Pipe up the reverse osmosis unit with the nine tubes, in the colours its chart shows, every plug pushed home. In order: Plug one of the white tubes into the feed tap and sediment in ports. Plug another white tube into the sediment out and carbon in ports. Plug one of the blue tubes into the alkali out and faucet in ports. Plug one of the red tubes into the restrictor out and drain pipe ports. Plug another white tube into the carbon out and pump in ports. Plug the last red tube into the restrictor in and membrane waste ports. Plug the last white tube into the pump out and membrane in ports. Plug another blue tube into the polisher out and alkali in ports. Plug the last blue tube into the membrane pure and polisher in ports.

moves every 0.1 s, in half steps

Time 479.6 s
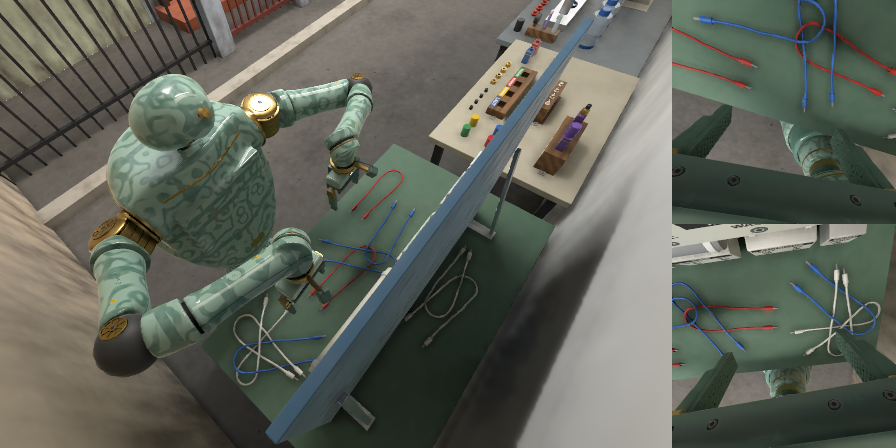C559 R473689313500600500445500416110e414624271 L496702395500600500445500417110e509659465

hold
B495501497
B482503491
B467506483
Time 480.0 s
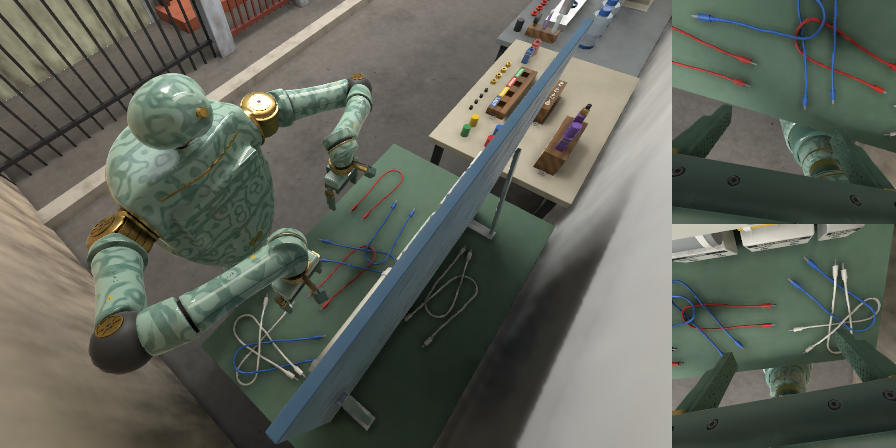C559 R469690314499600501444500417110e410624273 L493702396499600501443500418110e508659466

L490496506 B456509477
R492496506 B452510475
B457509477
B468506483
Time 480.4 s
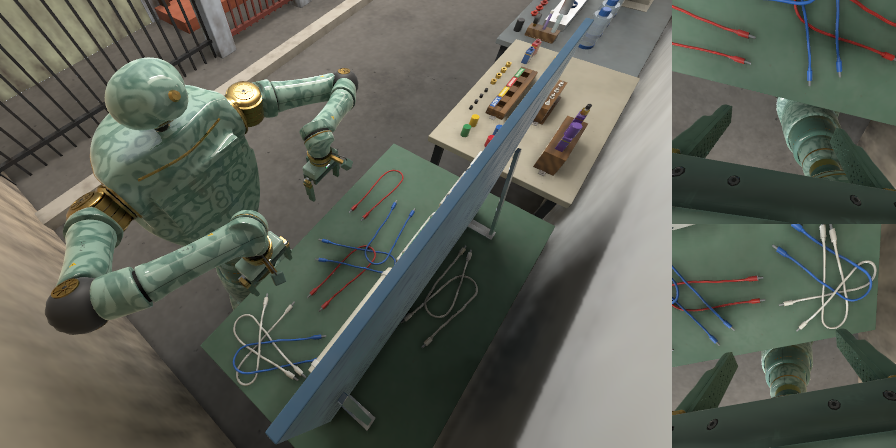C559 R449689325500600500438500421110e389624286 L479701404500600500438500422110e499659471

B484503492
hold
hold
hold
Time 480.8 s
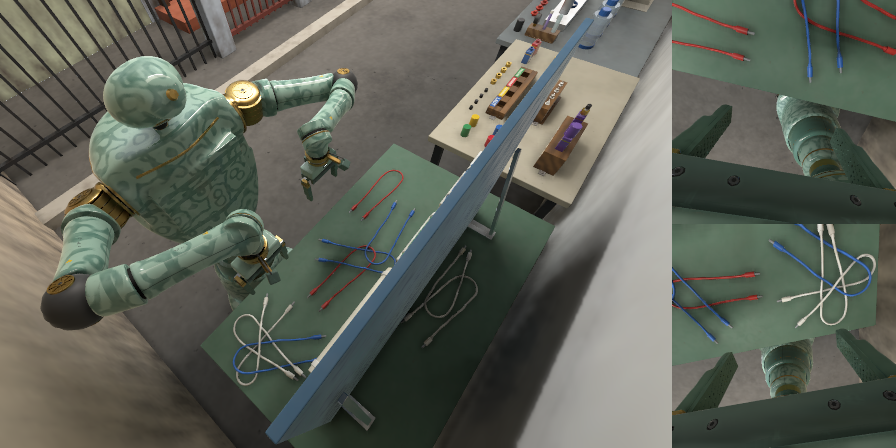C559 R448689325500600500438500422110e385624289 L478702404499600500437500422110e498659473

hold
hold
R500490500e498490502 L500490500e498474504
R500474500e496472506 L500474500e496442506
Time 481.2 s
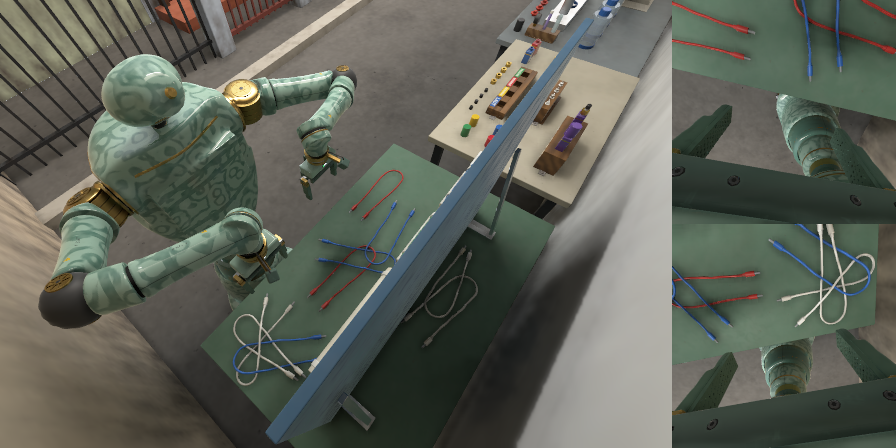C559 R448687325500600500438500422110e385623289 L478700404499600500437500422110e498657473

R498456502e494458508 L498456500e494426506
R496452502e494454508 L496452502e494426506
R498458500e496456508 L498458500e494434506
R500472498e498468506 L502472500e494452504
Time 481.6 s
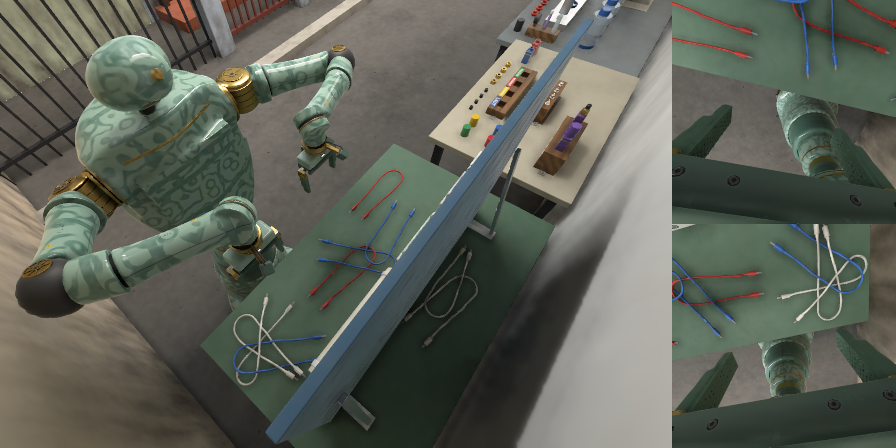C559 R447678325500600500438500422110e384614291 L477691404500600500437500422110e496642474

R502488500 Le498474502
Re500500500 Le500490500
R500500500 L500498500
hold
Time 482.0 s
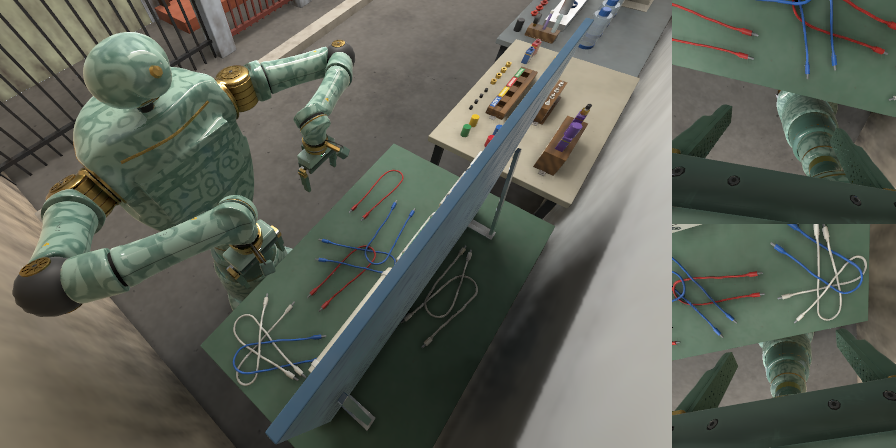C559 R447678325500600500438500422110e384612291 L478690404499600500437500422110e496638474

hold
hold
R500498502502502500500
R500498508506504498500
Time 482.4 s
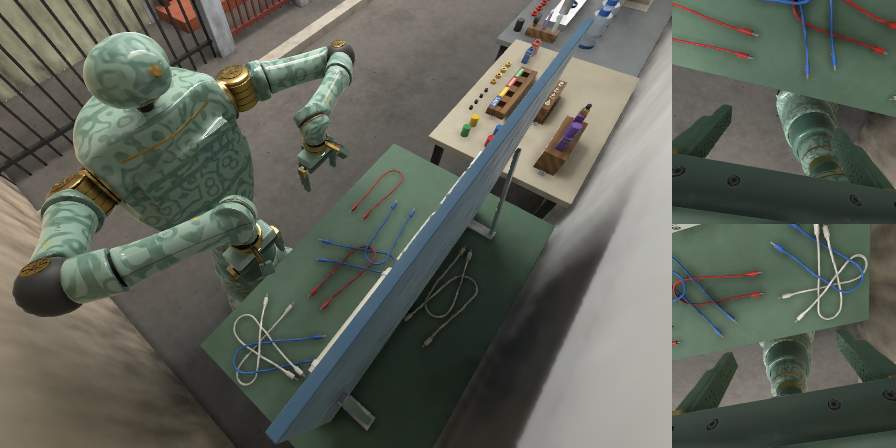C559 R447678325500600501437501422110e384612291 L478690404499600500437500422110e496639474

R500500516510508498500e498500498
R498500524514514498500e496498498
R501498532520518498500e492502494
R503496538528524498500e490504492
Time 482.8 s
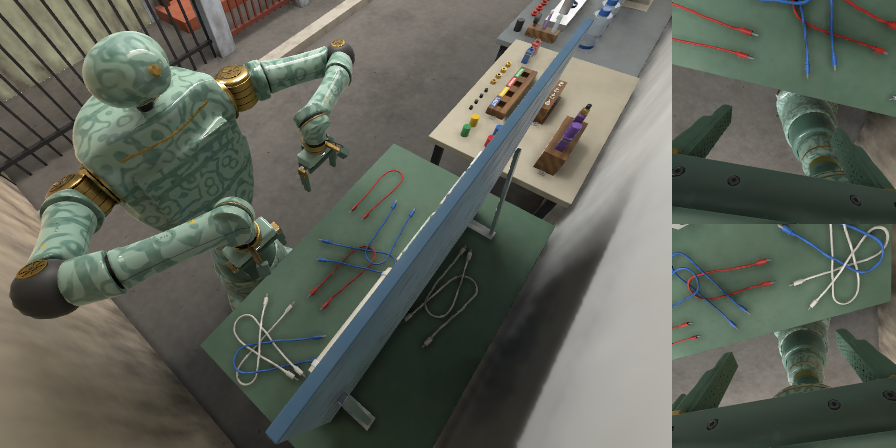C559 R448678331503599514429511431110e383613290 L478690404499600500437500422110e496638474

R505492546534530497500e486504490
R505486552538536497500e486506490
R507480558544542501500e484508488
R513470562550548503500e480508486
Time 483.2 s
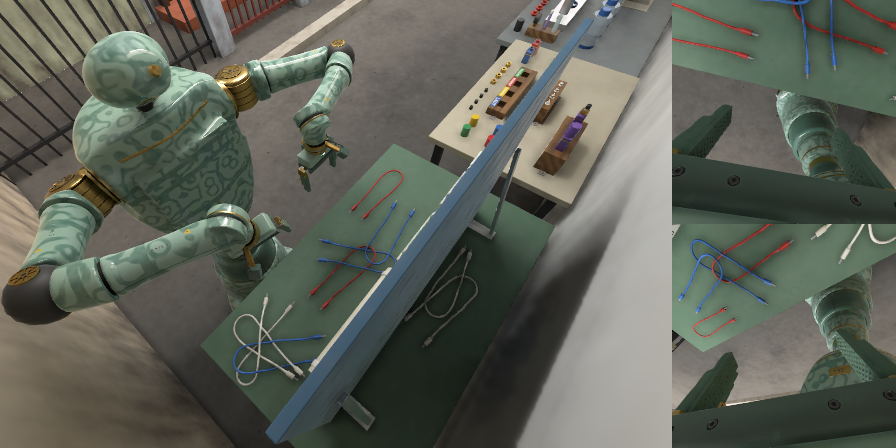C559 R450674342510591540413528459110e380614288 L478690404500600500437500422110e496638474

R519460562556554507500e480510486
R523448558562560511500e478514484
R529438550568566517500e474510484
R537428537572570523500e474512484
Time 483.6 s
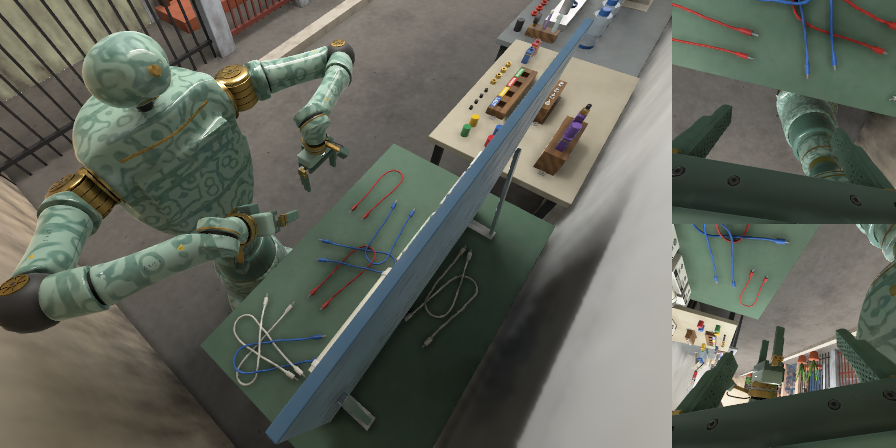C559 R455663354528568568404524516110e375615286 L478690404500600500437500422110e496638474

R544420523578574529500e472512484
R550416505585578535500e470518482
R556416481589580541500e468518483
R557424457595580545500e470518484
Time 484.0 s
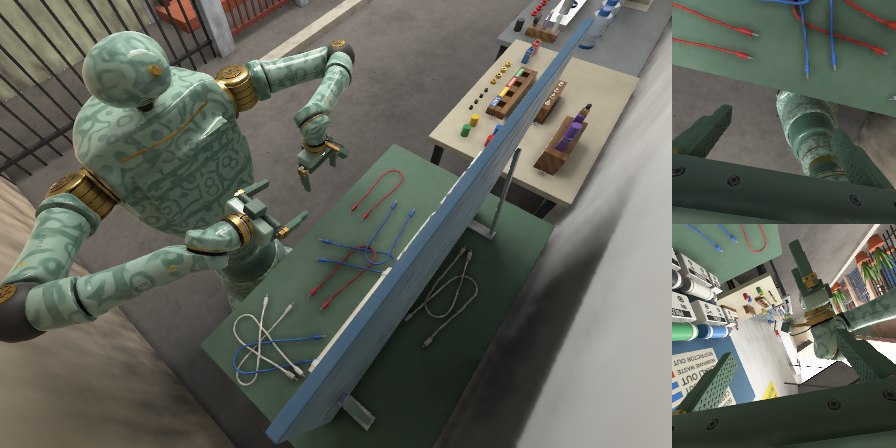C559 R467646353557534575430473566110e370618283 L478690404499600500437500422110e496638474

R557436433599582548500
R553454409603582550500
R542474391605582552500
R530498378605580554500
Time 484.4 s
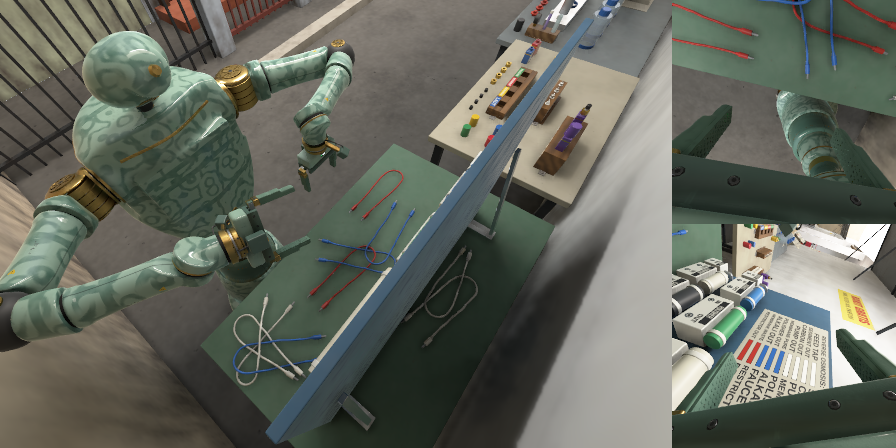C559 R477638333587514547491411544110e363621280 L478690404499600500437500422110e496638474

R516524372607580554500
R498550372605582552500
R478570378601582552500
R458586391597580552500
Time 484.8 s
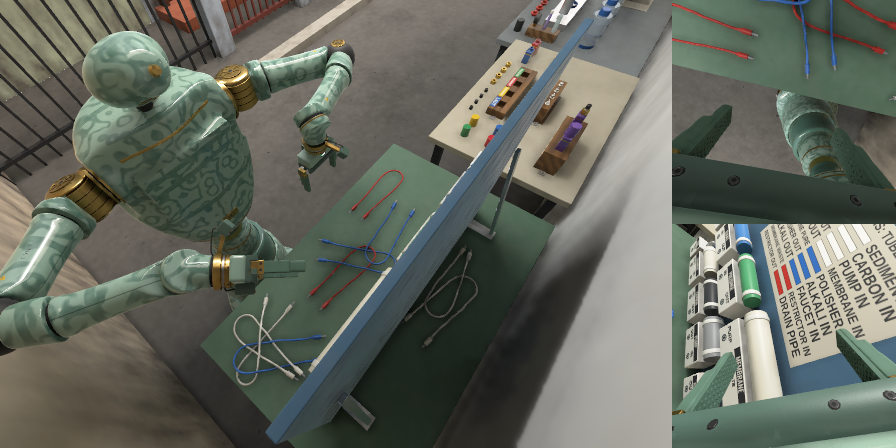C559 R475650306595530506530412462110e355623278 L478690404499600500437500422110e496638474

R439598407591580551500
R421602425583580549500e470516494
R407602443575578549500e470518494
R397598462567574549500e472512496
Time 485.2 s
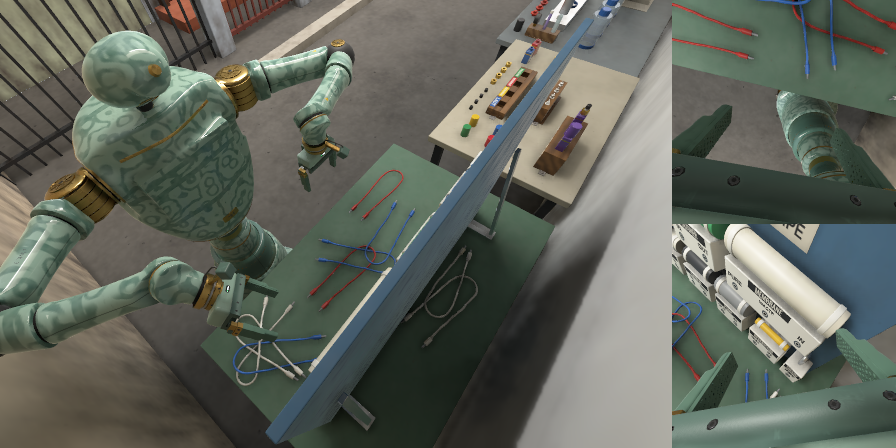C559 R457671292575565484513462408110e348627277 L478690404499600500437500422110e496638474

R394590478561570549500e478508498
R392576492553564547500e476508498
R390564504545558545500e480506500
R394554512537554543500e482502500
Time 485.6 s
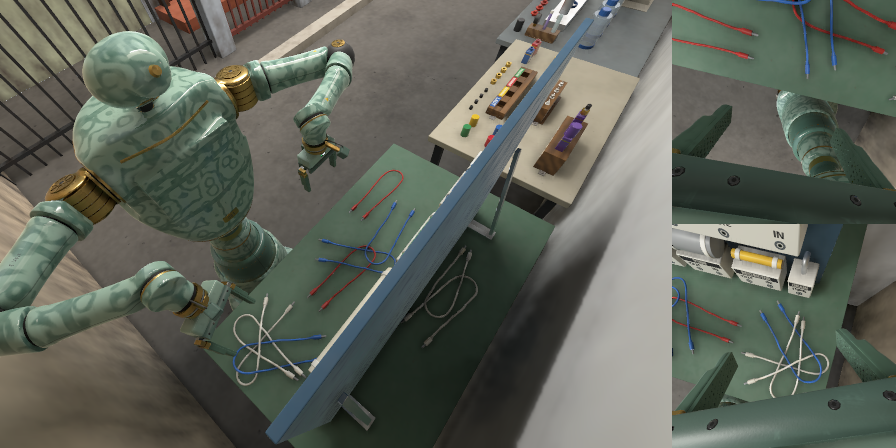C559 R434686291542590486475496403110e343629277 L478690404500600500437500422110e496638474

R402542516531548540500e484506500
R410532517525540538500e484504500
R420524519521534534500e488504500
R430516517516530530500e488504500
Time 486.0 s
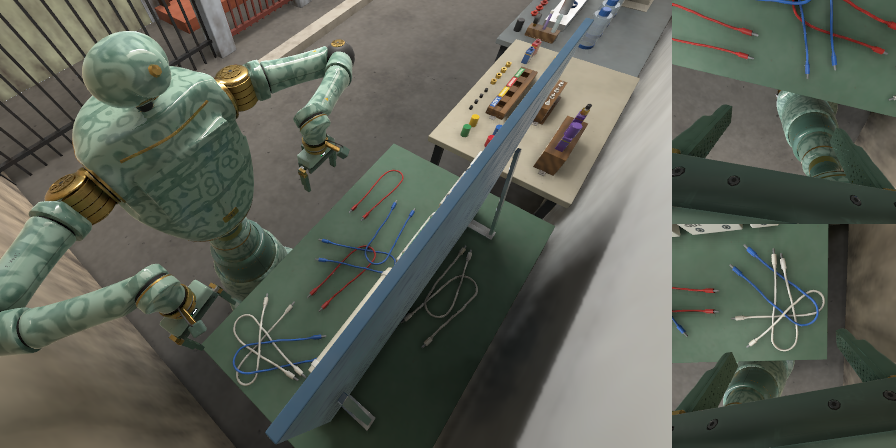C559 R416692294516599494448503414110e339630277 L478690404500600500437500422110e496638474

R440510517514524526500e490506500
R452506515510518522500
R466504511506512516500
R478502506504508510500
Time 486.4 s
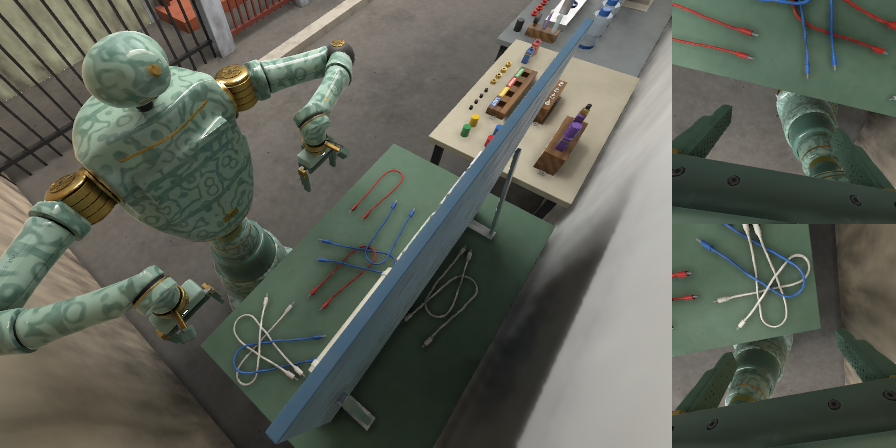C559 R407694297502600499438500422110e337630277 L478690404499600500437500422110e496638474

R488502504502504506500
hold
hold
R500498500
B502500496
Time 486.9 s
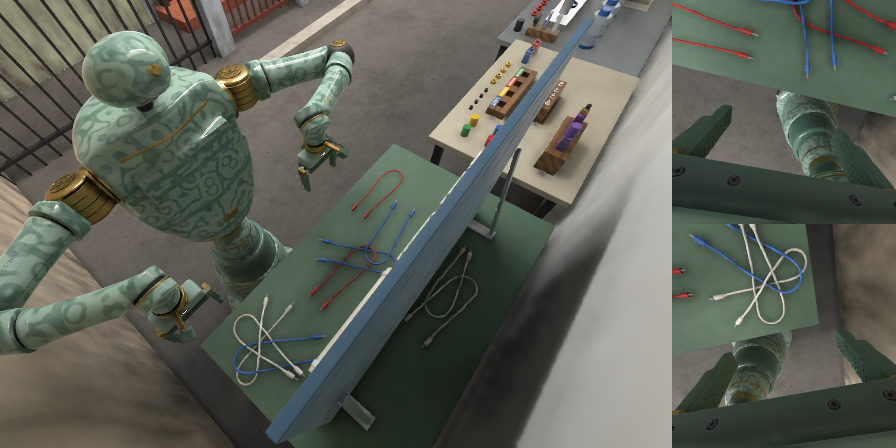C559 R406694297500600500437500422110e337630277 L478690404500600500437500422110e496638474

B506500490
R500500498 B511499482
B516498473
B520498466
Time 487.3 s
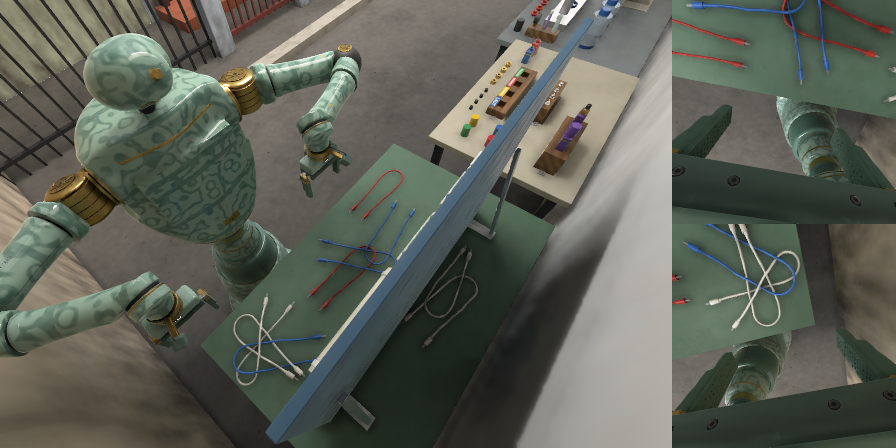C559 R404694293500600499433500425110e333630276 L481690396500600500433500426110e502638465

B524498461
B526497457
B528497455
B528497454
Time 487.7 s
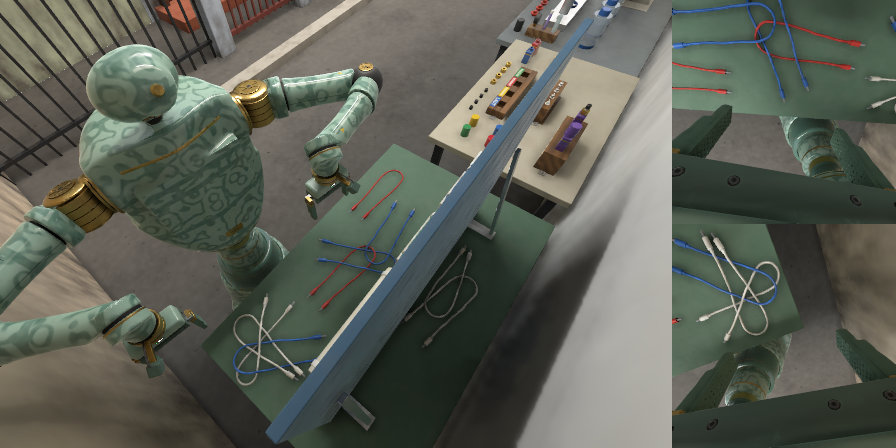C559 R397694282500600500425500434110e325630274 L486690375500600500425500434110e516638441

B527497455
B525497458
B523497463
B519498469
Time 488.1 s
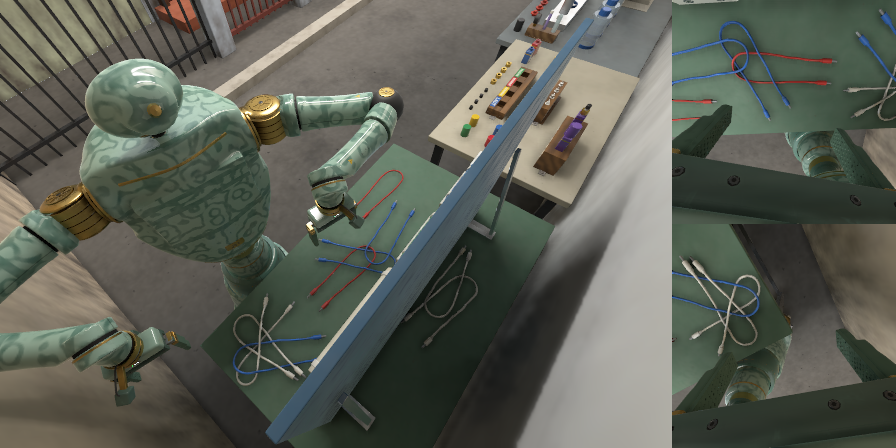C559 R388694273500600500417500444110e316630274 L488690354500600501417500444110e526638415

B514499476
B509499484
B505499493
hold
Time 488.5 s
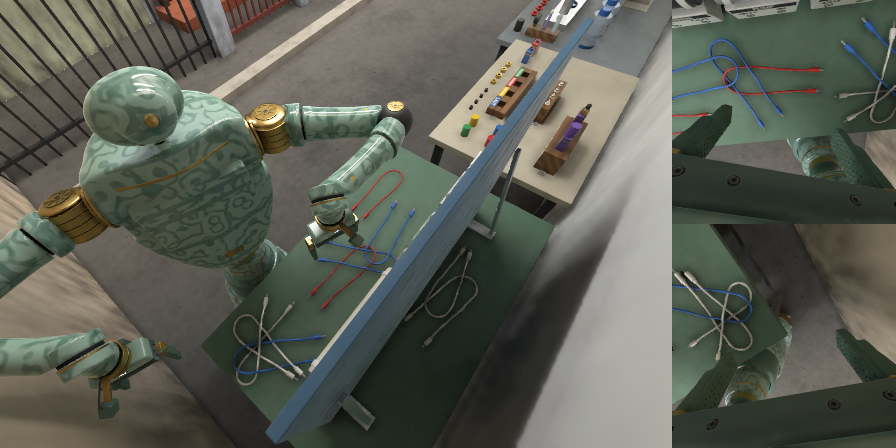C559 R384694269500600500414500449110e312630274 L488690345500600501414500449110e530638404

hold
hold
R506508498496496498460 L494508490498498498460
R514518492492490494460 L488518478496496498460
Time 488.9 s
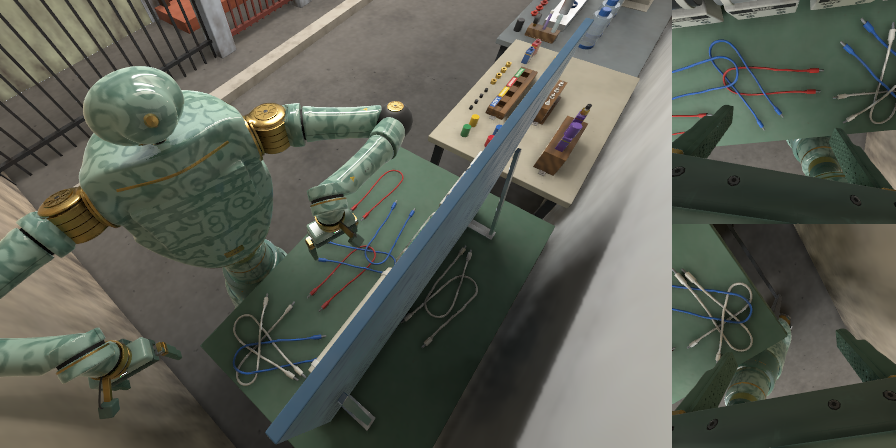C559 R385694269500600498415500448108e313631274 L488691344500600500415500448092e530638403

R526534484484482488460 L477536458492494496460
R536546475478474482460 L469550440488492492460
R546560471474466476462 L459564425486490490500
R551566467472462472500 L453572415484488488500
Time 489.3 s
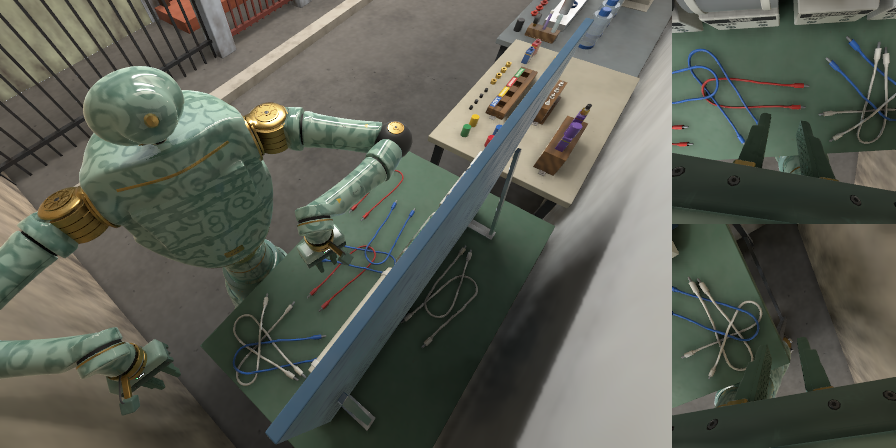C559 R392704264513598486426500433030e313637273 L482701332505600493418501443030e528644389

R554568469472462470500 L451576411482486488500
R550562471476466470500 L451576411482486488500
R540548477482472474500 L451576413482488488500
R528534484486478480500 L451576413482488486500
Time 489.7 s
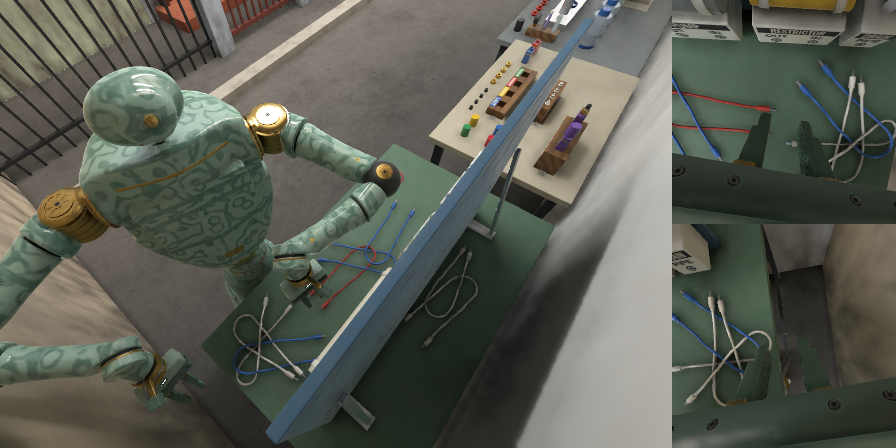C559 R403718258536590476445500417030e313648273 L472718313516597483424501435030e519655368

R514520492492488486500 L451576413482488486500
R506508496 L451574411482488486500
L451574411484486486500
L453574415484486484500
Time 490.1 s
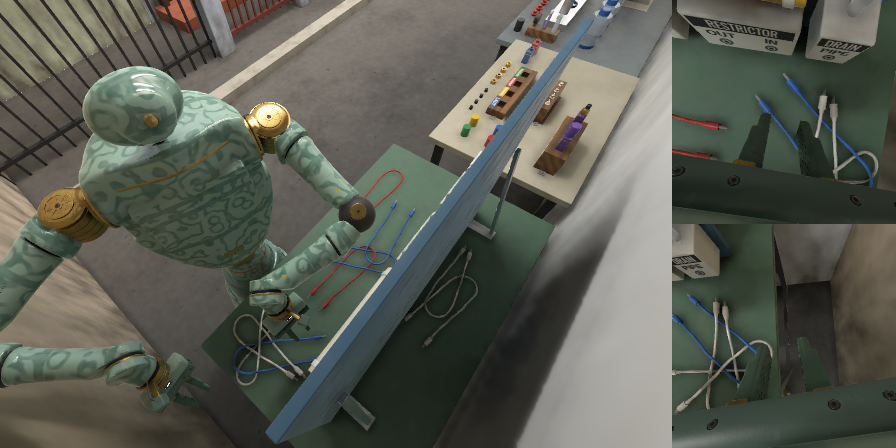C559 R405720257543587475449500414030e312650274 L462734294528593475431501428030e502667352

L457568423486490486500
L461558435488492488500
L471540452490494492500
L482524470492496494500
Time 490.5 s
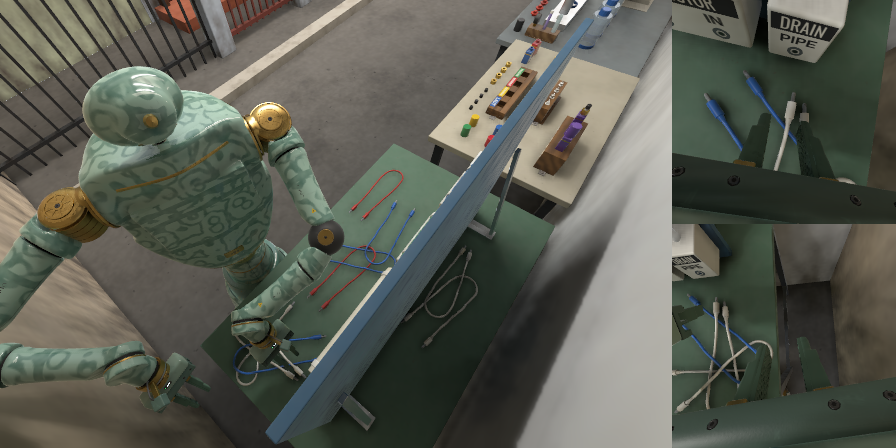C559 R405720257543587475449500414030e312650274 L454747280538588470436501423030e484676343

L494510486
L498502496
hold
hold
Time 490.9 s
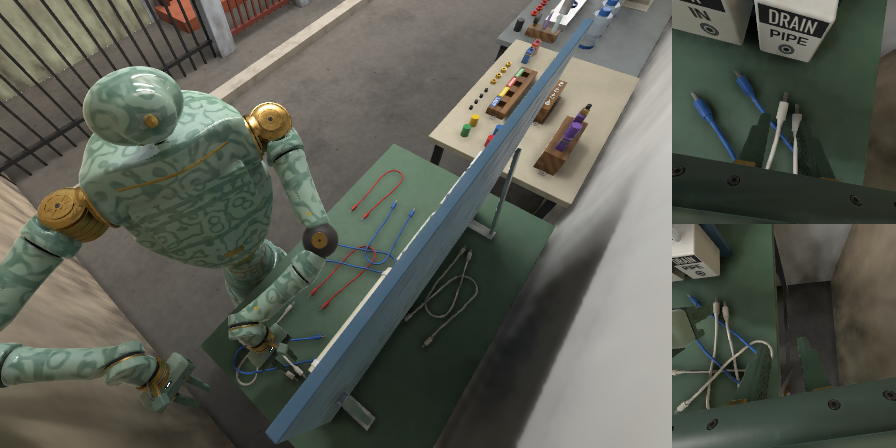C559 R405720257543587475449500414030e312650274 L453748278539587468437500423030e481677342

L508506494500500500491
L520512486
L534522475500502500500
L544534469500504500500
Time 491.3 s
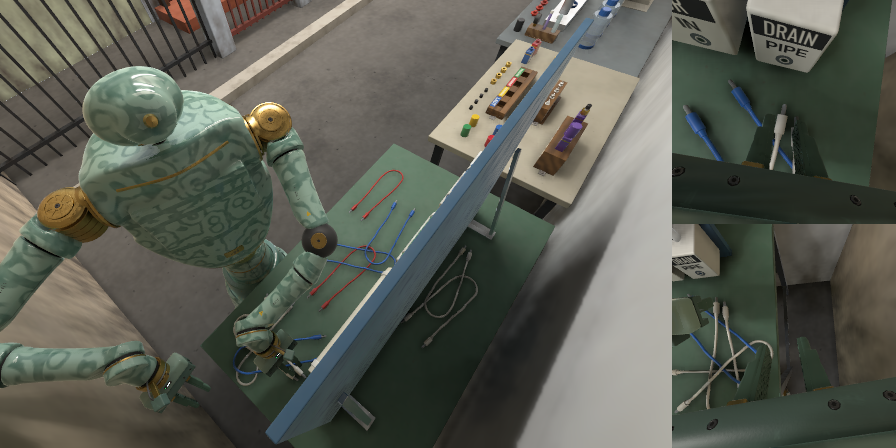C559 R405720257543587475449500414030e312650274 L458752274539587468436501423021e481677343

L542544471
L532550477
L518546488498502500500
L502536498
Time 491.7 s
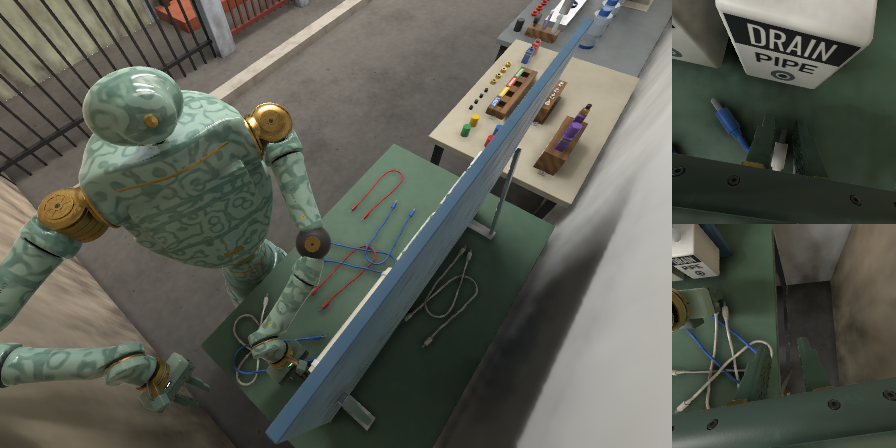C559 R405720257543587475449500414030e312650274 L464762270538586468435500424021e476681343

L492522508
L484508514
L480504518
L476506520
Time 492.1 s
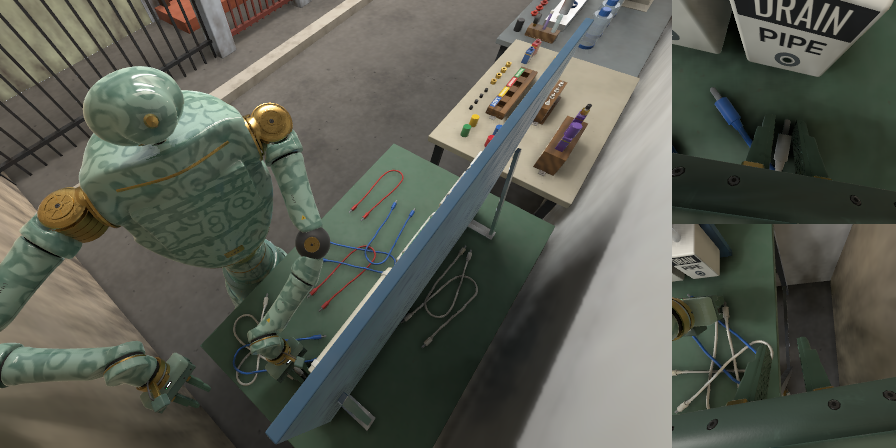C559 R405720257543587475449500414030e312650274 L461763272539585466435500424021e476683344

L478508518
L482510516
L484514514
hold
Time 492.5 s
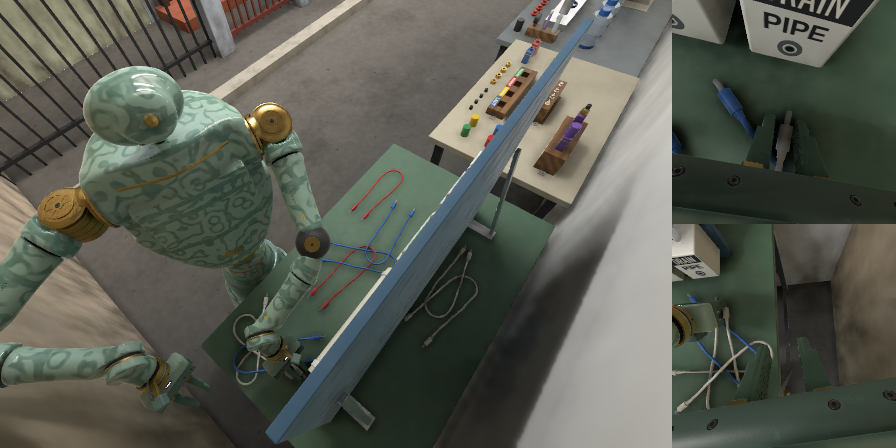C559 R405720257543587475449500414030e312650274 L460763273540585465435499424021e475684344

L488516510
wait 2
L488512510
L488506508506500506500
L488502510e500494496
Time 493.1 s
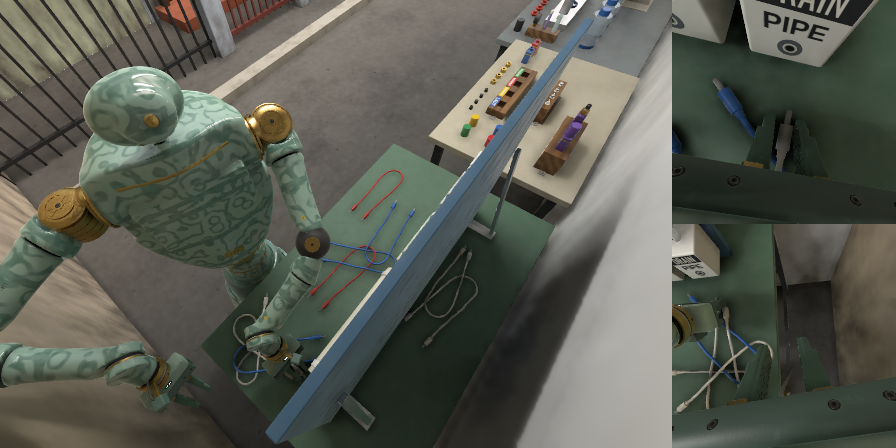C559 R405721257543587475449500414030e312650274 L460763273540585466436500423021e476684344

L488500508504500504500e500494496
L488502508
L492504506
L494504504
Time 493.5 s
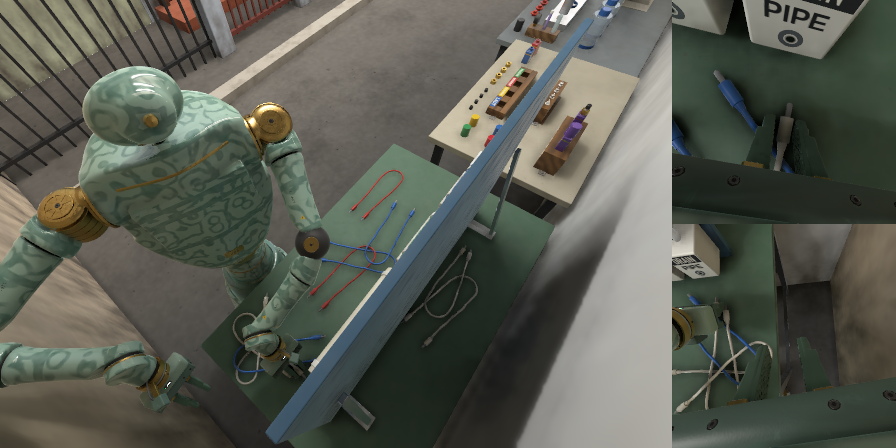C559 R405720257543587475449500414030e312650274 L458763274539586467436500423021e475683344

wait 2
L494502504
L494500504502500502479
hold
R500500502498498500500
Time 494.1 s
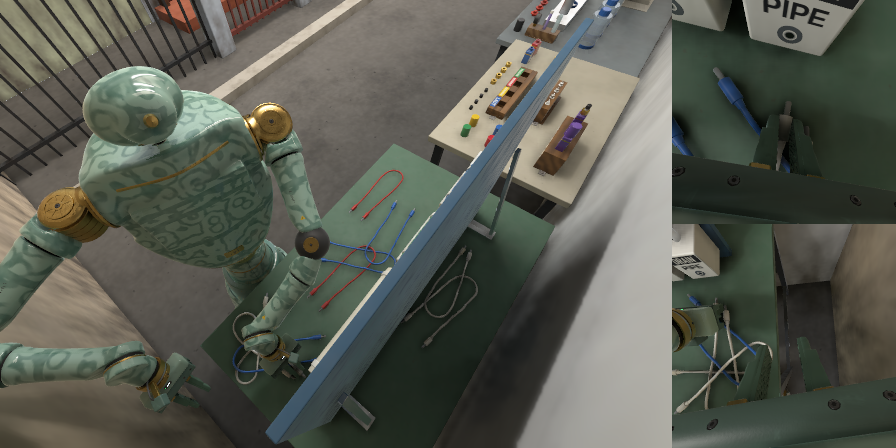C559 R405720257543587475449500414030e312650274 L457763274538587468436500423013e475683344

hold
R502500502500500500500 L502498502
R510506506 L502490504
R522514512 L502478506
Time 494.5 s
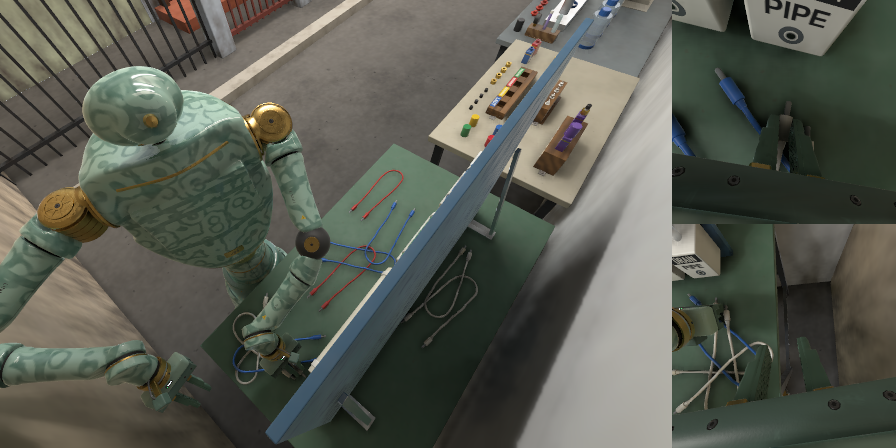C559 R406721257543587475450500414030e313650273 L457762275538587468436500423012e476683344

R544528519 L508462516
R566542529 L514452530
R585554539e592540479 L525456552e566480523
R593560545e604548484 L533464575e577480535
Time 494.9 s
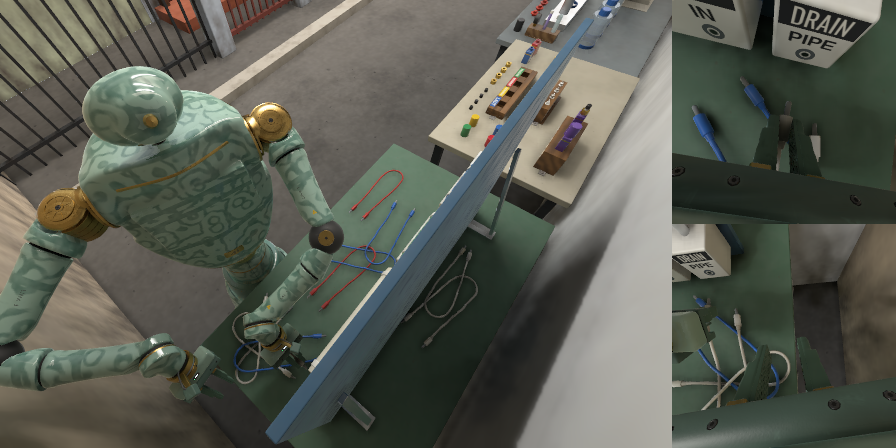C559 R419730263543587475450500414030e327657269 L460754281538587468436499423012e487679347

R597564546e608554494 L542474595500498498500e583486553
R595564545 L546484607e579492565
R583556541 L546490603e569492565
R569546533 L539494591e557492559
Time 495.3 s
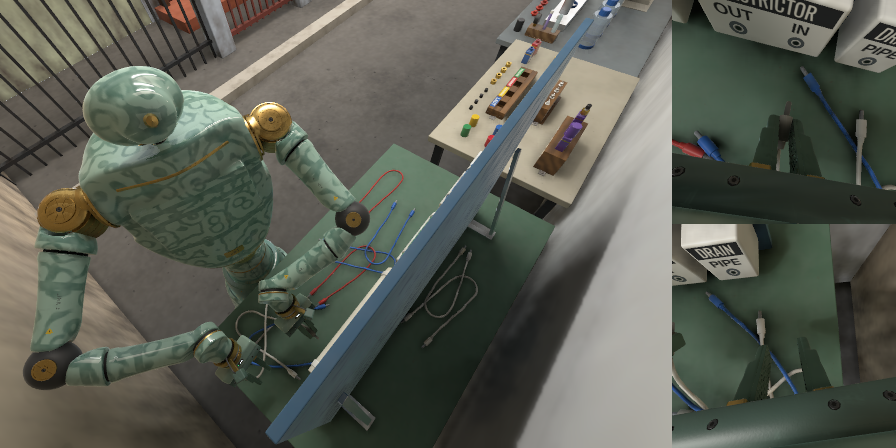C559 R439743272543587475449500414030e349668270 L469750303538586467436499423012e504677360

R544532521 L527496566
R524518514 L517498542
R510508506 L508500520
hold
